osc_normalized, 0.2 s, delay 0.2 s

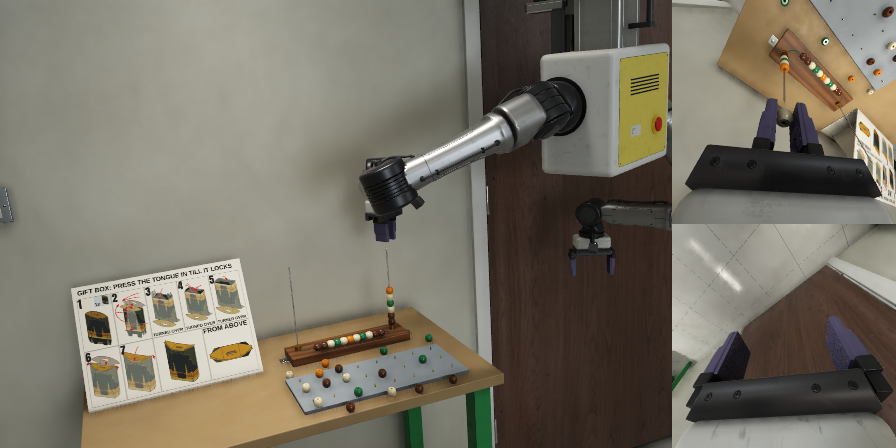R 140 -220 850, 0 0 -100, 78 62 0, 94. L 446 319 1047, 0 0 -100, -10 99 0, 19. Base. Camera -705 1537 1503, 72 -65 -24, -69 -72 -9

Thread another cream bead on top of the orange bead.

[0.000, 0.000, 0.000, 0.000, 0.000, 0.000, -1.00, 0.005, -0.003, -0.065, 0.000, 0.000, 0.000, 0.66, 0.000, 0.000, 0.000]
